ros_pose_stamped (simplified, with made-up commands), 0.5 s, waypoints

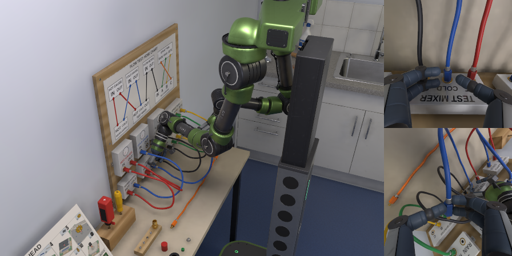R 341 -65 1053, 45 33 -83, 45 72 53, 7, tips 0 -11 126, 12 13 131, -12 13 131. L 529 78 944, 17 1 -98, 6 100 2, 25, tips 0 22 130, 12 -20 130, -12 -20 130. Base. Camera -260 1354 2106, 36 -76 -54, -91 -42 -1
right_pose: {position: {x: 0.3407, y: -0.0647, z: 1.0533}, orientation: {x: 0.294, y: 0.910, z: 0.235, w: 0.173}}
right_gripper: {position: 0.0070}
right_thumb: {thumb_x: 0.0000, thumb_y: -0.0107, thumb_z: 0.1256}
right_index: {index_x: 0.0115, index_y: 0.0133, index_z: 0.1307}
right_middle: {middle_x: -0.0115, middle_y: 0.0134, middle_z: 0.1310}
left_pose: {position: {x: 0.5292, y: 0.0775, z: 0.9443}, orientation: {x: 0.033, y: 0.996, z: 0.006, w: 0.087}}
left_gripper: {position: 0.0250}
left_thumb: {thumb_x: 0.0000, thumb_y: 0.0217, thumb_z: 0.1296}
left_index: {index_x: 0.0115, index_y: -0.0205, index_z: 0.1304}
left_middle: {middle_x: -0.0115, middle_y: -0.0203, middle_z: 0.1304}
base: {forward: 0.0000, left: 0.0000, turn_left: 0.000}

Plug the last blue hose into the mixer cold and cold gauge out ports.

right_pose: {position: {x: 0.2891, y: -0.0163, z: 1.0588}, orientation: {x: 0.194, y: 0.935, z: 0.262, w: 0.140}}
right_gripper: {position: 0.0000}
right_thumb: {thumb_x: 0.0000, thumb_y: -0.0007, thumb_z: 0.1204}
right_index: {index_x: 0.0115, index_y: 0.0013, index_z: 0.1237}
right_middle: {middle_x: -0.0115, middle_y: 0.0014, middle_z: 0.1240}
left_pose: {position: {x: 0.4641, y: 0.0909, z: 1.0706}, orientation: {x: 0.060, y: 0.988, z: 0.014, w: 0.139}}
left_gripper: {position: 0.0245}
left_thumb: {thumb_x: 0.0000, thumb_y: 0.0218, thumb_z: 0.1294}
left_index: {index_x: 0.0115, index_y: -0.0210, index_z: 0.1304}
left_middle: {middle_x: -0.0115, middle_y: -0.0201, middle_z: 0.1303}
base: {forward: 0.0002, left: 0.0000, turn_left: 0.000}
